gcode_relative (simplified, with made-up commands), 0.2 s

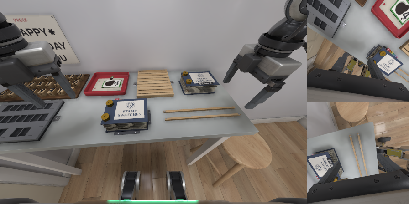R 361 -270 122, 0 0 -100, -100 -7 0, 110. L 303 255 151, -1 0 -100, 47 -88 0, 61. Base. Head 0 49. Camera 118 0 343, 66 0 -75, 0 -100 0

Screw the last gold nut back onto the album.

M2
